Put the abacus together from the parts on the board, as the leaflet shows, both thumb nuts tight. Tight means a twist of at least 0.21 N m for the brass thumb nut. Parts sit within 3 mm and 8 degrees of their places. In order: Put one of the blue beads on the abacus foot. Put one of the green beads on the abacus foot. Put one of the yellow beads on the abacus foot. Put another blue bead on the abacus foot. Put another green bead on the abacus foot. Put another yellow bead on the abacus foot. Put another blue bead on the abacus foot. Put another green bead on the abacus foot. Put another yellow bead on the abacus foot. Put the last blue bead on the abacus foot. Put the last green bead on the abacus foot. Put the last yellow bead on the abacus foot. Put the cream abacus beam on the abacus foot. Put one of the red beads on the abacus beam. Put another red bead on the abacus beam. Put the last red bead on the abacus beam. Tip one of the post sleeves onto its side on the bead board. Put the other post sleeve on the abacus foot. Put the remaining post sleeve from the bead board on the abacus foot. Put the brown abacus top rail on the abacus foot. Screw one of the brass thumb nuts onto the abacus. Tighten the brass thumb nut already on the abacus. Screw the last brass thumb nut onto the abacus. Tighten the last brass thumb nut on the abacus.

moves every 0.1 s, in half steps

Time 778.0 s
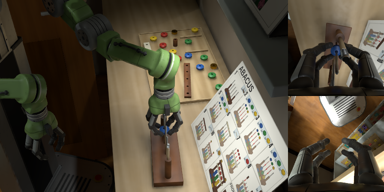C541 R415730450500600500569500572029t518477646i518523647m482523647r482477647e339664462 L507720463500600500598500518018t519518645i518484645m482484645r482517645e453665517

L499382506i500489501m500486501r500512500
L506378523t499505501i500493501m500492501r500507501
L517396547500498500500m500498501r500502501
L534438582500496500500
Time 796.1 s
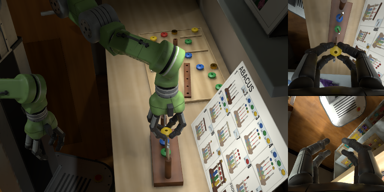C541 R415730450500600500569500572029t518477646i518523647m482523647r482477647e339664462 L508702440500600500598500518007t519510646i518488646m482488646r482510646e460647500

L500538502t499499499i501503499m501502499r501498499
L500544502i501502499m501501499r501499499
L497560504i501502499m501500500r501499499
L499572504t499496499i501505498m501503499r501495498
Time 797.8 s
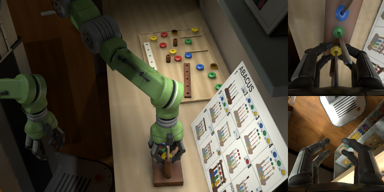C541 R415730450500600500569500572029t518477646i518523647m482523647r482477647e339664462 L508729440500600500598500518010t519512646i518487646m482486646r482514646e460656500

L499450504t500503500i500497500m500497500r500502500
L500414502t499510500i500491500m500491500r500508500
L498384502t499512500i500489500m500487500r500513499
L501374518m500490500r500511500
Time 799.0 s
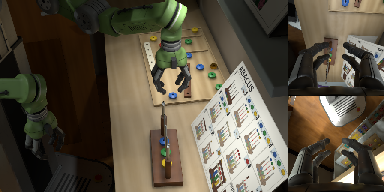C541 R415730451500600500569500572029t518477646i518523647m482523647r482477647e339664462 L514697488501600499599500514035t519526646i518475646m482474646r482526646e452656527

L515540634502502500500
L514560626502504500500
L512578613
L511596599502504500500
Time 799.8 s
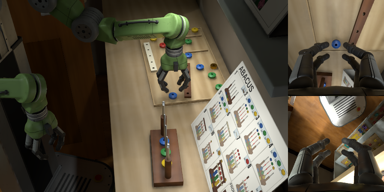C541 R415730451500600500569500572029t518477646i518523647m482523647r482477647e339664462 L518731523499600500600501510035t519526646i518475646m482474646r482526646e444674543

L499530504
hold
hold
hold
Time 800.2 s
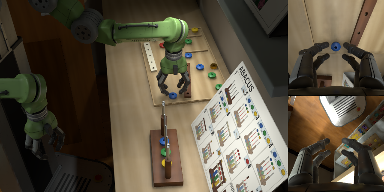C541 R415730451500600500569500572029t518477646i518523647m482523647r482477647e339664462 L518733523500600500600500510035t519526646i518475646m482474646r482526646e443675543

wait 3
L500500498
hold
hold
L498500500
hold
L498502500t500498500i500502500m500502500r500498500
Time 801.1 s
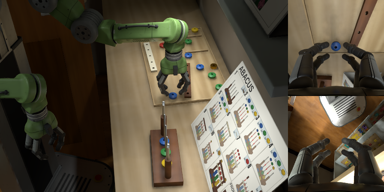C541 R415730451500600500569500572029t518477646i518523647m482523647r482477647e339664462 L518733523500600500600500510035t519526646i518475646m482474646r482526646e443675543

L500514500t500492500i500507500m500508500r500493500
L500528500t500489500i500511500m500511500r500489500
L500534502t500490500i500511500m500511500r500489500
L498532500t500498499i500504499m500504499r500496499
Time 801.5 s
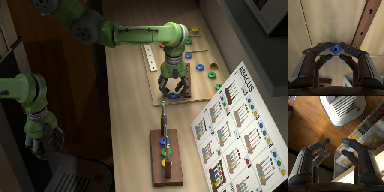C541 R415730451500600500569500572029t518477646i518523647m482523647r482477647e339664462 L518738523500600500600500510016t519515646i518484646m482484646r482516646e443676543

L498520500t500499500i500501500m500501500r500499500
Li500501500m500501500r500499500
Lt500494499i500507498m500507498r500493498
Lt500490496i500514495m500513495r500487495
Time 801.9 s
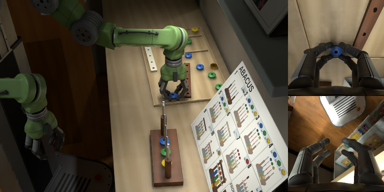C541 R415730451500600500569500572029t518477646i518523647m482523647r482477647e339664462 L518741523500600500600500510012t519514646i518486646m482486646r482514646e443677543

Lt500489496i500515494m500516494r500485494
L498496500m500514494
L499472496
L498442488500498500500
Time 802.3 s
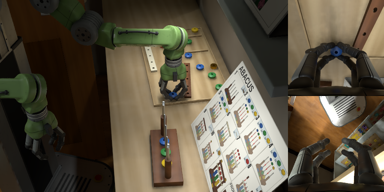C541 R415730451500600500569500572029t518477646i518523647m482523647r482477647e339664462 L518739523500600500600500510004t520510645i518490645m482491644r482511645e443677543

L493414467
L489398444500496502500
L486394425500496502500
L485400415500496502500
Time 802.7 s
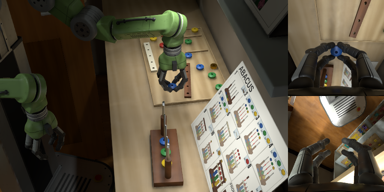C541 R415730451500600500569500572029t518477646i518523647m482523647r482477647e339664462 L516720512500600500599499512004t520510645i518490645m482491644r482511645e445670539

L483410404500496502500
L482420396
L480432385498496500500
L478446381498496500500
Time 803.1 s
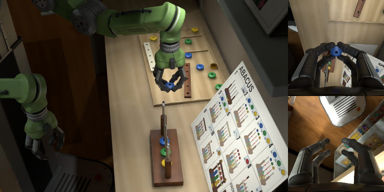C541 R415730451500600500569500572029t518477646i518523647m482523647r482477647e339664462 L512703491501600500599499515004t520510645i518490645m482491644r482511645e449659531

L477462377500496502500
L477474379500496502500
L481490400
L485502429
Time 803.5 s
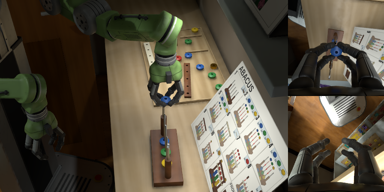C541 R415730450500600500569500572029t518477646i518523647m482523647r482477647e339664462 L508698467500600501598500518004t520510645i518490645m482491644r482511645e453652518

L492504464
hold
L500500502
hold
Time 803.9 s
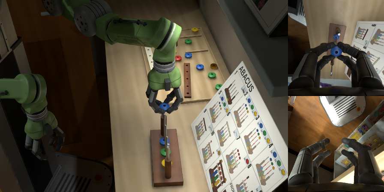C541 R415730450500600500569500572029t518477646i518523647m482523647r482477647e339664462 L507698462500600501598500518004t520510645i518490645m482491644r482511645e454651515

L500500502498500500500
hold
L498502502
L498518502
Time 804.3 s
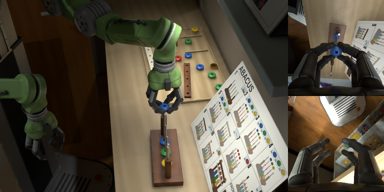C541 R415730450500600500569500572029t518477646i518523647m482523647r482477647e339664462 L507699462500600500598500518004t520510645i518490645m482491644r482511645e454652516

L498534502
L500540502
L500540502
Re502500500 L500552502e497534504
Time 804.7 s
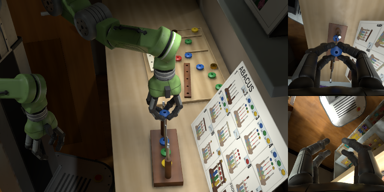C541 R415730450500600500569500572029t518477646i518523647m482523647r482477647e339664462 L507706462500600500598500518004t520510645i518490645m482491644r482511645e454656516

L498566502
L498578502
L500580502
L500570502
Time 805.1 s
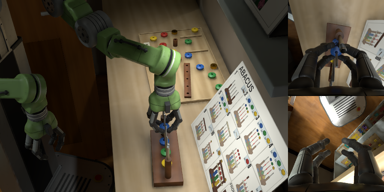C541 R415730450500600500569500572029t518477646i518523647m482523647r482477647e339664462 L507722462499600500598501518004t520510645i518490645m482491644r482511645e453663516

L500550502
L498526502
hold
hold
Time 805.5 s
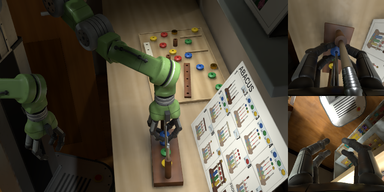C541 R415730450500600500569500572029t518477646i518523647m482523647r482477647e339664462 L507729462500600500598500517004t520510645i518490645m482491644r482511645e453665517

hold
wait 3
L499498504
hold
hold
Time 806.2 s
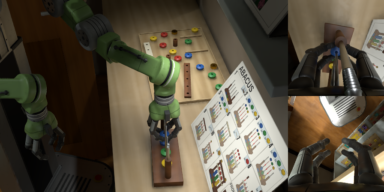C541 R415730450500600500569500572029t518477646i518523647m482523647r482477647e339664462 L507729462500600500598500518004t520510645i518490645m482491644r482511645e453666517

hold
Lt499495497i500509496m500508496r500490495
L500496502t499503500i500499499m500499500r500499499
Lt499512501i500488501m500488502r500510501
L498492502t499515502i500485502m500484502r500514502
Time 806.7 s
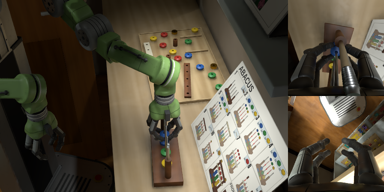C541 R415730450500600500569500572029t518477646i518523647m482523647r482477647e339664462 L507728462500600500598500518018t519518646i518484645m482485645r482516645e453665517

L498470502t499514501i500485502m500484502r500514502
L500438502t500506501i500492501m500492501r500508501
L500402500t500501500i500498500r500503500
L501382504
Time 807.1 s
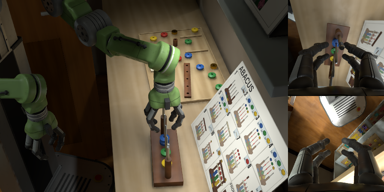C541 R415730450500600500569500572029t518477646i518523647m482523647r482477647e339664462 L507714462500600499598500518037t519526647i518474646m482474647r482526647e453662517

L511378522m500501500r500499500
L525398548
L544444582502498500500
L560490607
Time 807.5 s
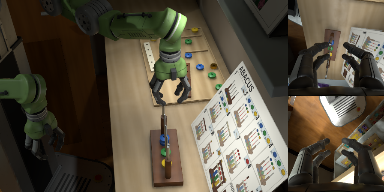C541 R415730450500600500569500572029t518477646i518523647m482523647r482477647e339664462 L514697474501600500598499518036t519526647i518474646m482474647r482525647e455653520

L566526618502496502500
L567540616
L563544613
L563544613500498498500
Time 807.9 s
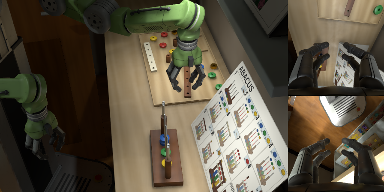C541 R415730451500600500569500572029t518477646i518523647m482523647r482477647e339664462 L527705498499600500598501520036t519526647i518474646m482475647r482525647e459657529

Re500498500 L563544613500496498500e526532539
L563544613
L563544613
L563544613502498498500
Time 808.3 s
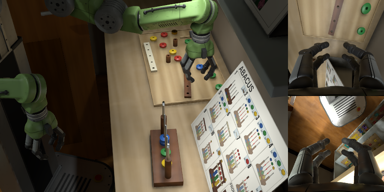C541 R415730451500600500569500572029t518477646i518523647m482523647r482477647e339664462 L541715521499600499598501521036t519526647i518474646m482475647r482525647e466662537

L563544613
L563544611501496496500
L564544609
L558546604
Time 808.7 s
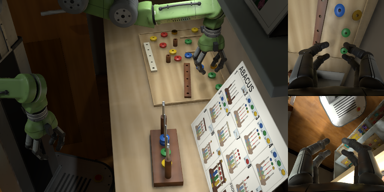C541 R415730451500600500569500572029t518477646i518523647m482523647r482477647e339664462 L554724544499600499597501523036t519526647i518474646m482475647r482525647e476662546

L543552576
L523554544502498498500
L507536517
hold
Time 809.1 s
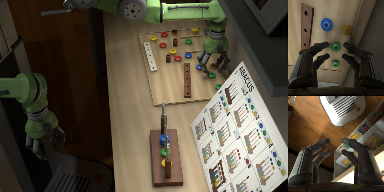C541 R415730451500600500569500572029t518477646i518523647m482523647r482477647e339664462 L558734553499600500597501524036t519526647i518474646m482475647r482525647e483660551

L498500498501500496500
hold
hold
hold
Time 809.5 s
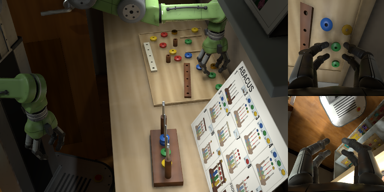C541 R415730451500600500569500572029t518477646i518523647m482523647r482477647e339664462 L558734553500600500597500524036t519526647i518474646m482475647r482525647e482661551

hold
hold
L498496498
hold
L498498498
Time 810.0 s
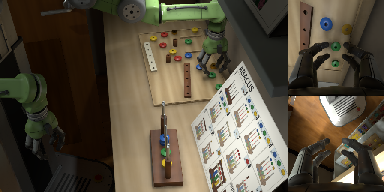C541 R415730451500600500569500572029t518477646i518523647m482523647r482477647e339664462 L558733553500600500597500524036t519526647i518474646m482475647r482525647e482661550

hold
hold
hold
L498512500t500495500i500505500m500506500r500494500
L498528500t500489500i500511500m500512500r500488500
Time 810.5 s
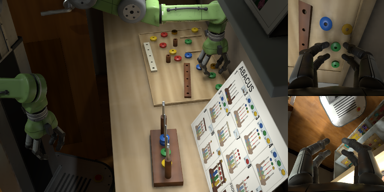C541 R415730451500600500569500572029t518477646i518523647m482523647r482477647e339664462 L558735552500600500597500524031t519523647i518477646m482477647r482523647e482661550

L498536500t500488500i500511500m500512500r500488500
L498530500t500498500i500503500m500504499r500496499
L498518500t500494498i500509497m500509496r500490496
Lt500497500i500504500m500502500r500498500
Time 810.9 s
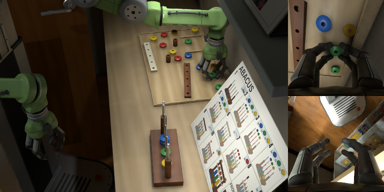C541 R415730451500600500569500572029t518477646i518523647m482523647r482477647e339664462 L559741552500600500597500524013t519514646i518485646m482488645r482513645e483661550

Lt500496499i500506499m500506499r500494499
Lt500493497i500510496m500510496r500489496
Lt500489495i500515493m500515493r500484492
L496496497m500513494r500486494
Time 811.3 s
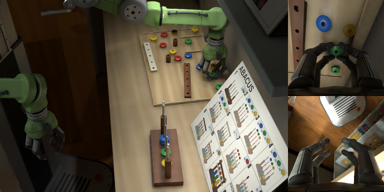C541 R415730451500600500569500572029t518477646i518523647m482523647r482477647e339664462 L558741552500600500597500524010t519513646i518487646m482492644r482508644e483661550

L493474491t499491496m500510496r500490496
L486446475m500508497r500492497
L471434443500498500500m500506498
L453434414500496500500
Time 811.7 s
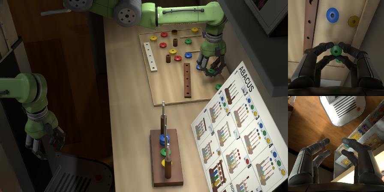C541 R415730451500600500569500572029t518477646i518523647m482523647r482477647e339664462 L554731544501600500597499525010t519513646i518487646m482493644r482507644e478663548

L446438394500494500500
L443440390500494502500
L443442390
L445440390500496502500
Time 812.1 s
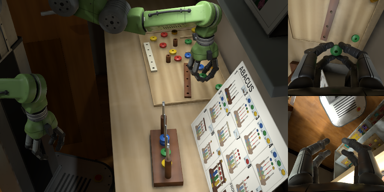C541 R415730450500600500569500572029t518477646i518523647m482523647r482477647e339664462 L543719522501600501596499528010t519513646i518487646m482493644r482507644e468664539

L445440390500494502500
L443440390
L441444389497496504500e480478460
L441448387498494502500
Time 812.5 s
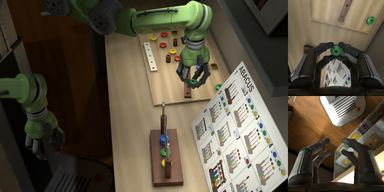C541 R415730450500600500569500572029t518477646i518523647m482523647r482477647e339664462 L532707499501600500595499532010t519513646i518487646m482493644r482507644e463660531

L441454385
L440460383500496502500
L440466383500496502500
L440472383500494502500
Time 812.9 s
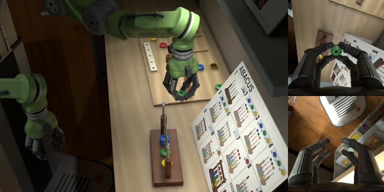C541 R415730450500600500569500572029t518477646i518523647m482523647r482477647e339664462 L520699475501600501594499535010t519513646i518487646m482493644r482507644e459654521

L440480383498494502500
L441486387
L450496409498498502500t499490496i501515494m501506498r501493498
L464502434
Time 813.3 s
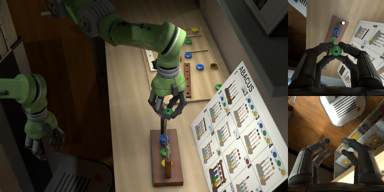C541 R415730450500600500569500572029t518477646i518523647m482523647r482477647e339664462 L509698454500600501593500538010t519513646i518487646m482493644r482507645e457649510

L481506467
L493502491
hold
hold
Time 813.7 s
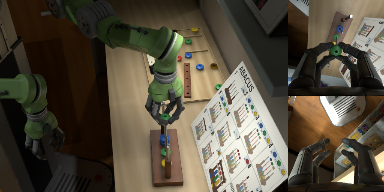C541 R415730450500600500569500572029t518477646i518523647m482523647r482477647e339664462 L507698451500600500593500538010t519513646i518487646m482493644r482507645e457648508

hold
Li501515493m501506497r501493496
L499500504
Li501515493m501506497r501493496
L499498504i501515493m501506497r501494497
